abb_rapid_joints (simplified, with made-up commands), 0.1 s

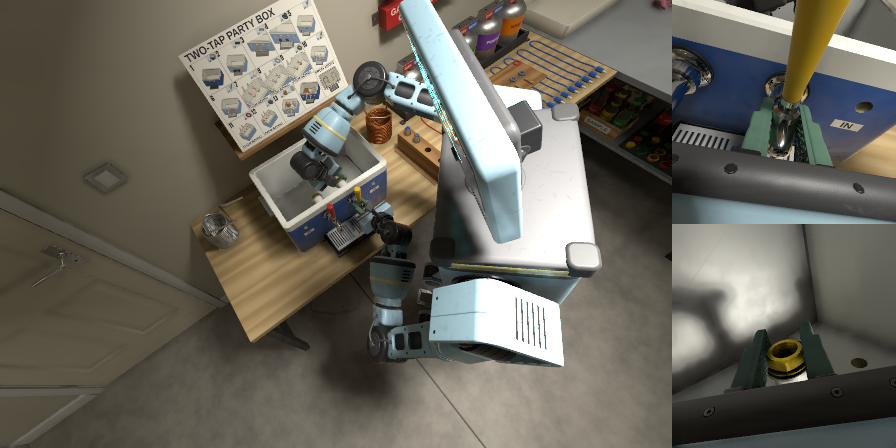R joints 112 23 -125 82 107 -91 -85, 456 -240 148, -34 -36 -87, -60 -62 50, 30. L joints 44 11 -78 117 -16 -61 -129, 364 -143 163, 69 -63 -36, -68 -73 0, 23. Torso joints 496. Base. Camera 175 386 1079, 24 -42 -87, -96 -22 -16
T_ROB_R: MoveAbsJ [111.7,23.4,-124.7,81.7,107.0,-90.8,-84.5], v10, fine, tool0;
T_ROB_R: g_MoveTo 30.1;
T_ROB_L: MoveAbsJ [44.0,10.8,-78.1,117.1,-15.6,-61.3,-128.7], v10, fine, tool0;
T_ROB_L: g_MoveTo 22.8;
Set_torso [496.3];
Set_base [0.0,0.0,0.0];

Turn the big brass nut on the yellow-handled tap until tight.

T_ROB_R: MoveAbsJ [111.7,23.2,-124.6,81.6,107.1,-91.0,-84.4], v10, fine, tool0;
T_ROB_R: g_MoveTo 0.0;
T_ROB_L: MoveAbsJ [44.1,10.8,-78.1,116.9,-15.5,-61.1,-128.8], v10, fine, tool0;
T_ROB_L: g_MoveTo 0.0;
Set_base [0.0,-0.1,0.0];
